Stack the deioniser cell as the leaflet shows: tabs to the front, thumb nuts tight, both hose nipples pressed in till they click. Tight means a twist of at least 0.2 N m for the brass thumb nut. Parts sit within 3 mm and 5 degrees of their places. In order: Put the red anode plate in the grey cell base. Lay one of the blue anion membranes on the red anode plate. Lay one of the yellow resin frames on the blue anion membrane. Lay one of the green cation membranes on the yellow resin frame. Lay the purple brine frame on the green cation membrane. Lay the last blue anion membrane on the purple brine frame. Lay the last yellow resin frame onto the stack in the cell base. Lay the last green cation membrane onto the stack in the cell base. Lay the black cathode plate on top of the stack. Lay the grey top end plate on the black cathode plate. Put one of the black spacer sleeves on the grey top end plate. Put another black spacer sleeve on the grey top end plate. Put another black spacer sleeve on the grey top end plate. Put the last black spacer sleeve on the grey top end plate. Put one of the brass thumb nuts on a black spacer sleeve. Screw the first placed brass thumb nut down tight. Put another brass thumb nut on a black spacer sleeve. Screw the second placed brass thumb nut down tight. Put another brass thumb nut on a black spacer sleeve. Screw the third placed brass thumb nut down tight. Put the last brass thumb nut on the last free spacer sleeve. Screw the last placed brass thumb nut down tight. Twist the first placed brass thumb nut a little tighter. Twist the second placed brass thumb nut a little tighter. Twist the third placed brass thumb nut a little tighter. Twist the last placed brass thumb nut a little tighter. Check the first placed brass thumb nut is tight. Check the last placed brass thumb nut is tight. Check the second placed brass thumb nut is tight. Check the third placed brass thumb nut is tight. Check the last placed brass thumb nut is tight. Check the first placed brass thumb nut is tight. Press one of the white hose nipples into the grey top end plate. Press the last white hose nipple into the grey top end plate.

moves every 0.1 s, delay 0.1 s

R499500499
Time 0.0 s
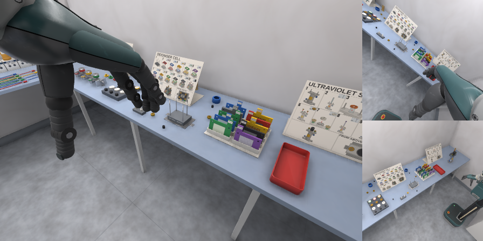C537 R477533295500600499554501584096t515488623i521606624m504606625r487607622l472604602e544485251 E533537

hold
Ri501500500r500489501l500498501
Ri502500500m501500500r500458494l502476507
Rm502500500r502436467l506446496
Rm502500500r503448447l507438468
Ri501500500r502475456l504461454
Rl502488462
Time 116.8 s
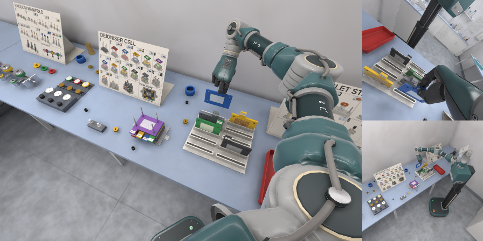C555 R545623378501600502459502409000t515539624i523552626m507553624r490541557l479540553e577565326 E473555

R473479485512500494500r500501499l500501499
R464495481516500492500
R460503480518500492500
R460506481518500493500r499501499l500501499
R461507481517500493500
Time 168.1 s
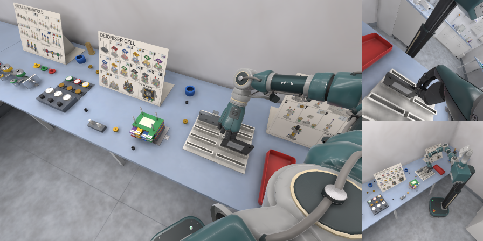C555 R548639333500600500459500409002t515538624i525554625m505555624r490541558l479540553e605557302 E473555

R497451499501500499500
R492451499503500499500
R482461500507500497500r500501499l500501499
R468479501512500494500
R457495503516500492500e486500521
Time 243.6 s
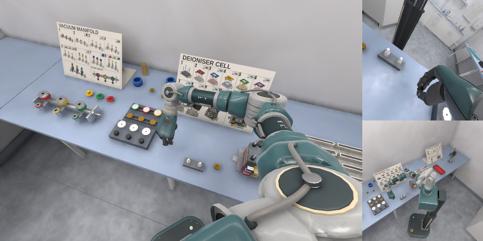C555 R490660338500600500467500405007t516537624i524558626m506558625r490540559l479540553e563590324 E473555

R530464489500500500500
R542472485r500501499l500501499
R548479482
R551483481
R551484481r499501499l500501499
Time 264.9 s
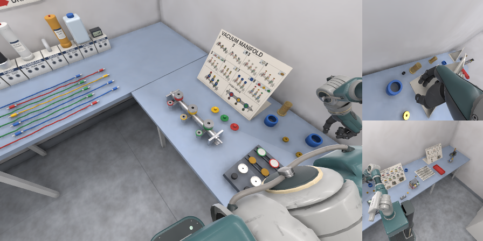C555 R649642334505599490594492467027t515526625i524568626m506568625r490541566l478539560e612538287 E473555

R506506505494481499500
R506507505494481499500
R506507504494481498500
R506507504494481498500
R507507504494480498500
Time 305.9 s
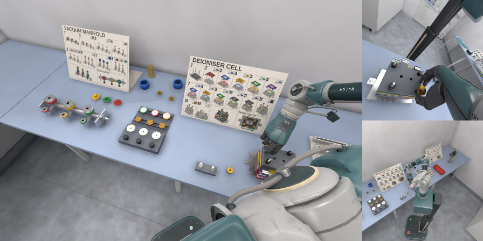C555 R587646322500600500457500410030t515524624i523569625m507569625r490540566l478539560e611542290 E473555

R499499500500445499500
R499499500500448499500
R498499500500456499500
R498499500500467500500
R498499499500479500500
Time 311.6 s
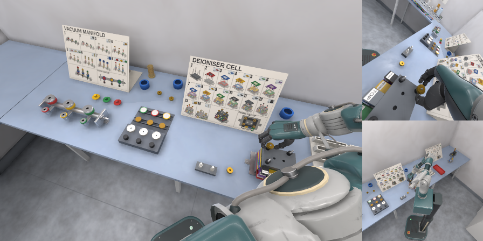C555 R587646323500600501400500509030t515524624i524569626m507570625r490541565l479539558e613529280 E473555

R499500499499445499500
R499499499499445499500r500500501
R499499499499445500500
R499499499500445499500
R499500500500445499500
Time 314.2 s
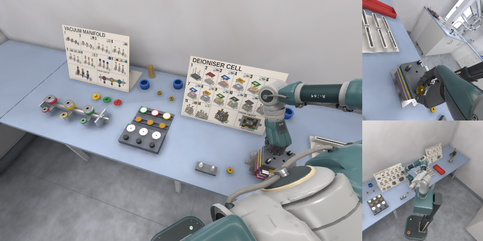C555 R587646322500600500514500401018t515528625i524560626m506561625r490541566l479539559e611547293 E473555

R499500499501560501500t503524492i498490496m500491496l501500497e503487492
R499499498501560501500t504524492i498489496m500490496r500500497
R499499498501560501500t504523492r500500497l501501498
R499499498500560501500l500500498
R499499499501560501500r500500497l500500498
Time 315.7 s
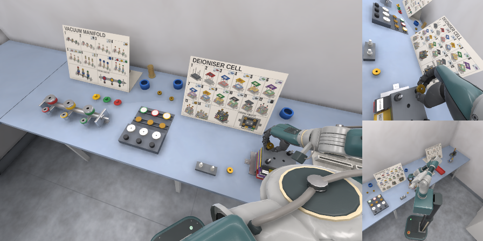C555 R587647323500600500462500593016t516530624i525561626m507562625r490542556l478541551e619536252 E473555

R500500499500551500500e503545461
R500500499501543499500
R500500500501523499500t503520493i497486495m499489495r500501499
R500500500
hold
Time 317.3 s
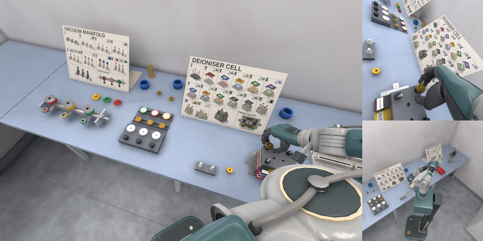C555 R587647323501600500436500577031t515524624i524570625m506570625r490541559l478540553e617530263 E473555

R498500499499444500500
R499500498499444500500i500499500r500500502l500500503
R499500498499445500500r500500502l500500502
R498500499499445500500i500499500r500500502e498521525
R499499499499445499500r500500502l500500501
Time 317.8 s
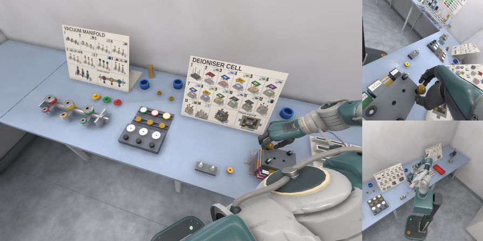C555 R587647322500600500400500492031t515524624i523570625m506569625r490540564l478540558e613532280 E473555

R499499500500445499500l501500501
R499500499500445499500r500500501
R499500499500445499500
R499499500499445499500l500499501
R499499500499445499500
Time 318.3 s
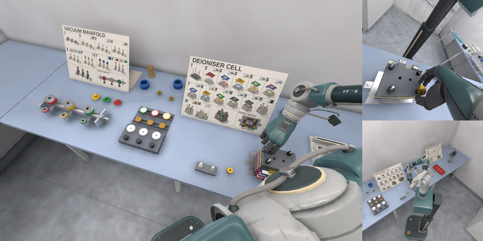C555 R587647322500600500449500414030t515524624i523569625m506569625r490540566l479539559e612543289 E473555

R499499500500444499500
R499500500500445500500
R498499500500452500500
R498499500500461499500
R498499499500473499500
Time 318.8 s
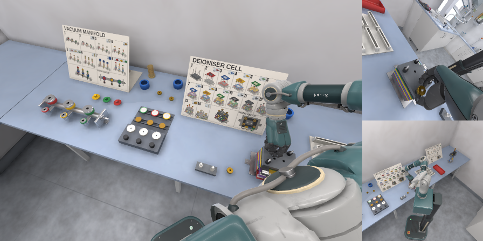C555 R587647322500600500531500405030t515524624i523569625m506569625r490540566l479539560e611549292 E473555

R498500499500483500500
R499500499500492500500
hold
hold
Rt500502500i500498500m501498500
R499499499501501500500t500505500i500496500m501495500
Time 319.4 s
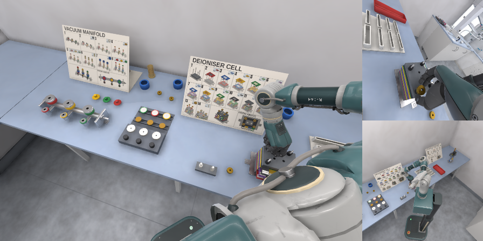C555 R587647322500600500546499411030t515524624i523569625m506569625r490540566l479539560e611550293 E473555

R499499499501502500500i500495500
R500499499500502500500t500504500i500495500m500495500
R500499498500502500500t500499500i500495500m500495500
R500500498500506500500i500495500m500495500
R499500498500524500500i500495500m500494500
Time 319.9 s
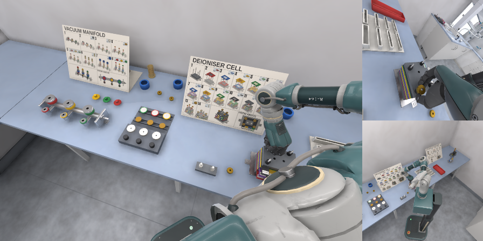C555 R587647322500600500541500409021t515526625i524562626m507561626r490540566l479539560e611549292 E473555

R499500499500545500500t500502500i500499500m500499500
R499500499501557500500t501511498i499497499m499497498r500500499l500500499
R499500499501560501500t502520495i499494498m499493496r500500497l501500497e504487490
R499499499501560501500t503525492i498491496m499488494
R499499499501560501500t503523492r500500497l501501497
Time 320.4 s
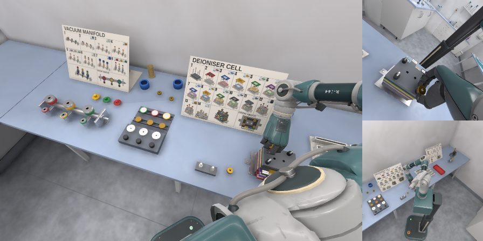C555 R587647322500600500454500411017t515528624i523559625m506561625r490540564l479539557e612544289 E473555

R499499499501560501500t503523492i498490496m499487494r500500497l501501497
R499499499501560501500i499490497
R499499499501560500500r500500497l500500498
R499499500501560500500t502522493r500501497l500500498
R500499500501560500500e505483473
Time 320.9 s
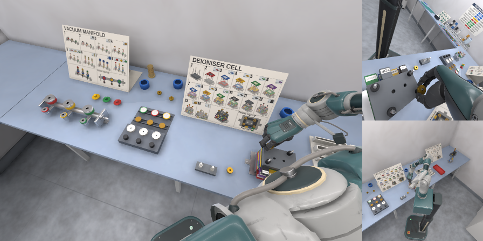C555 R586647322501600499400500494016t515529624i524559625m506561625r490540559l479540554e613532281 E473555

R500499500501560501500r500501497l500501498
R501499500502560500500
R501499500502560500500
R501499499501555500500t501522493i498489496r500501499l500501499
R501499498500550500500
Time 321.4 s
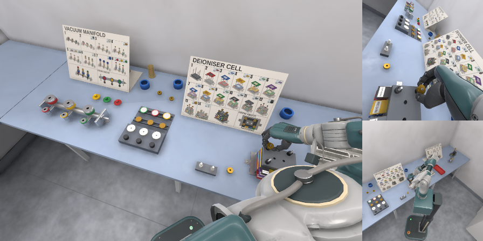C555 R587647323500600500436500577016t515529624i524560625m505561625r490541557l479541552e617529267 E473555

R500500498500549500500e508536449
R500500498500553500500
R500499499501547499500
R500499499501528499500
hold
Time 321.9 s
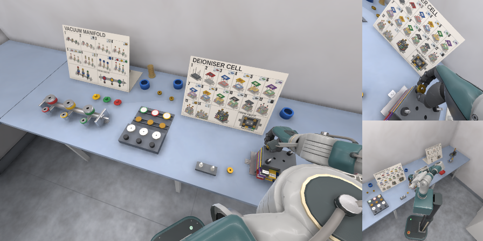C555 R587647323500600500515500599015t514531624i525560625m505561626r490542556l478541551e620549242 E473555

R500499499500501499500t503520493i496487495m500486494r499501499
hold
hold
R499499499500500500500
hold
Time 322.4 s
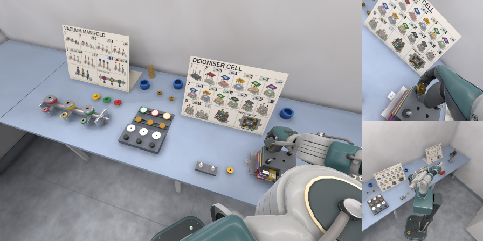C555 R587647323500600500516500599016t514530624i524560626m505561626r490543556l478542551e620549242 E473555

hold
hold
R500500498500498499500t503518494i498488495m500487494
R501500498500497499500t501508498i499495498m500494498
R501499498500497499500t500499500i499500500m500500501
R500499499500494499500i499501500m500501500
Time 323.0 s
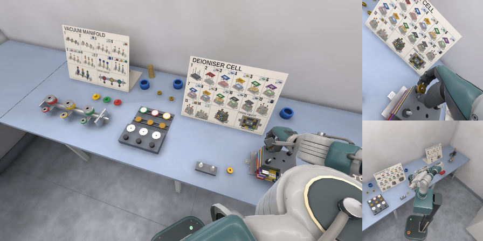C555 R587647323500600500515500599017t514530624i525562626m505562626r490543556l478542551e620548242 E473555

R500500499500477499500t500498500i499501500m500501500
R500500499500458499500t500498500i500501500m500502499
R499499500500446499500t500496500i500502500m500503500
R498499500500443500500t500495500i499505499m500507499r500498504l500499504
R496500500500442500500t501497500m501505499r500499504l500499503
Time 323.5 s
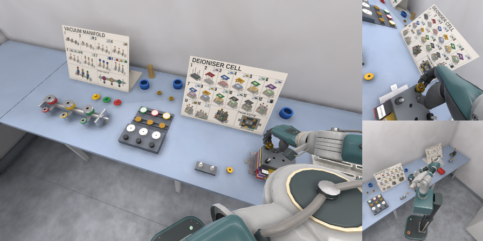C555 R587647323501600500452501588027t514526624i524567626m505567626r490542556l478541552e618532258 E473555

R496500499500443500500i499504498r500498507l501498506e491489550
R496500499500444500500i500501500m501500500l500500503e493502541
R498500498499444500500i500499500r500500504l500500503e495510534
R499500498499444500500r500500502l500500502
R499500499499444499500r500500502
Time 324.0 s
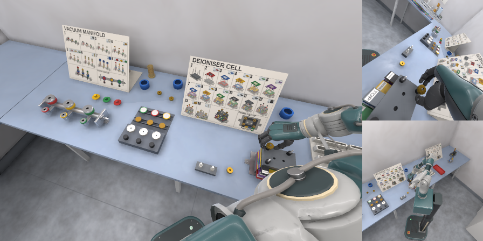C555 R587647322500600501400500509030t515524624i523569625m506569625r490541564l478540557e614531277 E473555

R499500499499445499500
R499500499499445499500r500500502l501500501
R499499499499445500500
R499499500500444500500
R499499500500444499500l500499501
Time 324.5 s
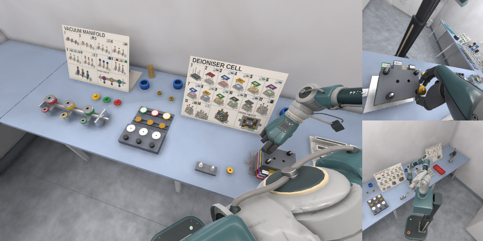C555 R587647322500600500435500424030t515524624i523569625m506569625r490541566l479540559e613541287 E473555

R499500500500444499500
R498500500500445499500
R498500500500446499500
R498499500500453499500
R498499499500462500500
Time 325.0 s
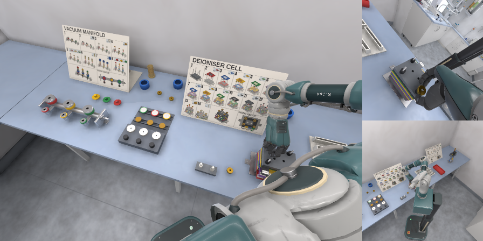C555 R587647322500600500520500402030t515524624i523569625m506569625r490540566l478539560e611549292 E473555

R498499499500474500500
R499499499500483500500
hold
hold
hold
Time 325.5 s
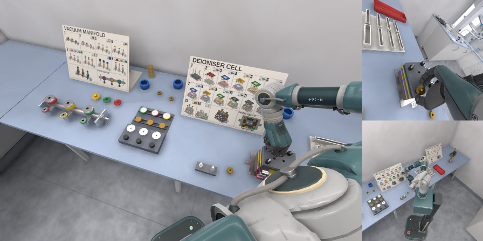C555 R587647322500600500545500411030t515524624i523569625m506569625r490540566l478539560e611550292 E473555

Rt500504500i500496500m500495500
R499500499500501500500
R499500499500502500500t500504500m500495500
Rt500499500i500496500m500495500
R500499498500502500500t500498500m500495500
R500499498500505500500i500496500m500495500
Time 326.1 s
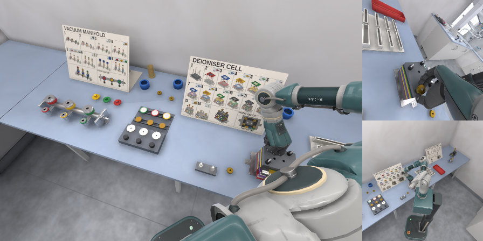C555 R587647322500600500543500410022t515526624i523563625m506562626r490540566l478539560e611550292 E473555

R500500498501524500500i500496500m500497500
R499500499501545500500i500496500m500500499
R499500499501558500500i500496500
R499499500500560500500i500496500e504488490
R499499500500560501500t501509499i500497499m500494499r500500499l501500499
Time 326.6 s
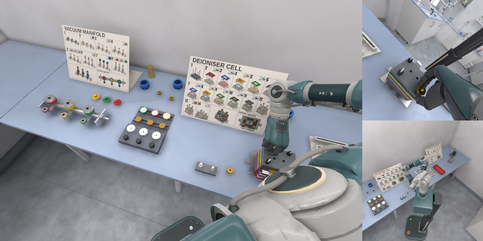C555 R587647322501600500474500404021t515524624i524558625m506562625r490540566l478539560e612546290 E473555

R498499500501560501500t501517496i499494498m499490497r500500497l501500497
R498499500501560501500t502520494i498492496m499488495
R498499500501560501500t502520494i498491496m499487494r500500497e504478481
R498499501501560501500t503517495i498493497m499488495r500500497l501501497
R499499502502560500500t502514496i499494498m500489495
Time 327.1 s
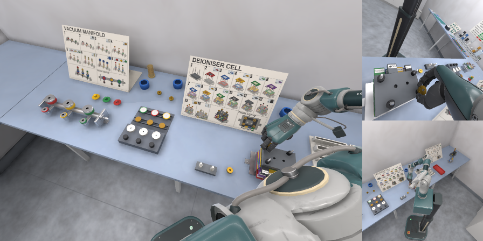C555 R586647322500600499403500474016t514528624i524557625m506561626r490540563l479539556e614535282 E473555

R499499502501560500500t503516495i498493498m499488495r500500497
R500499502501560500500t503518494i498492497m499487494r500500497l500500498
R501499502502560500500t503519494i498491497m499486494l500500498e508494462
R502499502502560500500i498491496r500501497l500500498
R502499502502558500500l500501498
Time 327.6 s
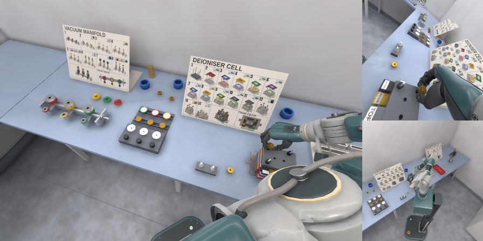C555 R587647323500600500428500570016t514529624i524558625m507561626r490540559l479540553e617530266 E473555

R502500500500556500500e511529442
R503500500500557499500e508542444
R503500500501557499500t505518494m498484492r500501499l500501499
R503499499501542499500
hold
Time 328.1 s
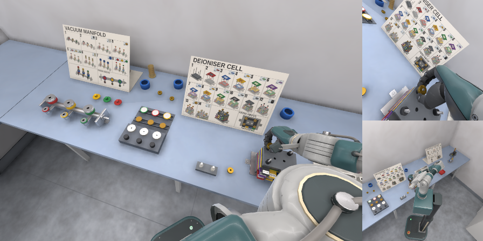C555 R587647323499600500511500599016t513530623i523558624m507562626r490542557l478541551e621549242 E473555

R503499498500505499500r499501499
hold
hold
R500499498500500500500
hold
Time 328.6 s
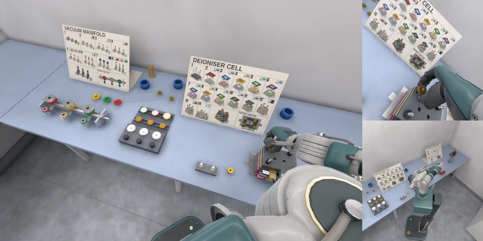C555 R586647323499600500516500599015t513530623i523558624m506562626r489543556l478541551e620550241 E473555

R500499498t506518494
hold
Rt505513497i499494498m499488495
R503499497500499498500t501504500i500498500m500496499
R504499497500498498500t500499500i500501500m500501500
R504500498500497498500t500498500i500501500
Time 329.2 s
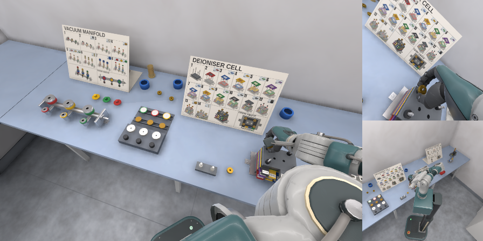C555 R586647323499600500515500599018t513529624i524560625m507564627r489543556l478541551e620550242 E473555

R503500499500493498500t500497499i499501499m500501499
R502500499500474499500t500497500i499500499m500501499
R501499500500454499500t500494500i499506499m500506499r500499502l500499501
R500499500500443499500t501496501i499507500r500499504l500499504
R498499501501441499500t501498501i499506500m500504500l501498506
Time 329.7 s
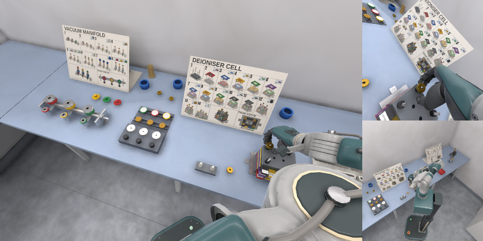C555 R588647323501600499466501594031t513524624i524569625m507570626r490542558l478541552e619536253 E473555

R496499500500440500500i499504500m500501500r500499506e489476559
R495499499500441500500t501501500i500501500m500499500l500500502
R496500498499449500500i500499500r500499505l500500502
R498500499499459500500t501500500r500500502
R499500499499472500500r500500502l501499503
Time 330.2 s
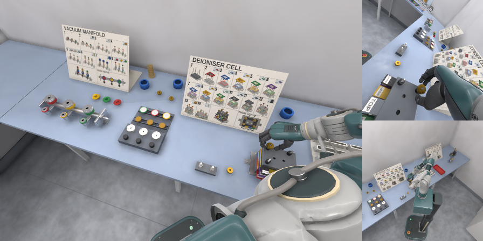C555 R587647322500600500407500537032t514524624i523571625m507570626r490540564l478540557e615529272 E473555

R499500499499483500500i500499500l501500502
R499499499500492500500
hold
hold
hold
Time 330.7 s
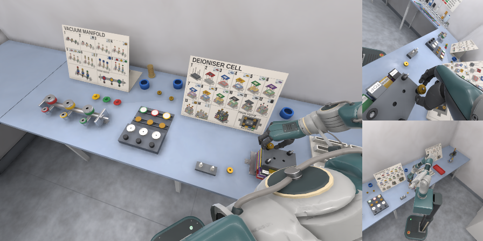C555 R587647322500600500401500516031t515524624i523570625m507570626r490540566l479539560e614530277 E473555

hold
hold
R498500500
hold
hold
R499500500
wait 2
R499499500
R499499501
hold
